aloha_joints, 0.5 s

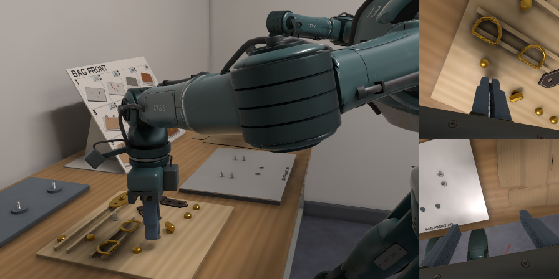R joints 91 72 -85 132 -85 95 -120, 331 -270 166, 0 0 -100, 0 -100 0, 92. L joints 80 59 -94 101 82 -79 58, 454 299 41, 0 1 -100, 25 -97 -1, 4. Torso joints 367. Base. Camera 186 831 371, 29 -92 -28, -95 -30 -1
[1.392, 1.025, -1.632, 1.760, 1.431, -1.383, 1.005, 0.04, 1.597, 1.265, -1.475, 2.300, -1.485, 1.650, -2.102, 0.84, 0.367, 0.000, 0.000, 0.000]

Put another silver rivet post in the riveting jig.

[1.454, 0.879, -1.631, 1.895, 1.444, -1.457, 1.222, 0.00, 1.599, 1.264, -1.474, 2.301, -1.482, 1.652, -2.101, 0.84, 0.366, 0.000, 0.000, 0.000]
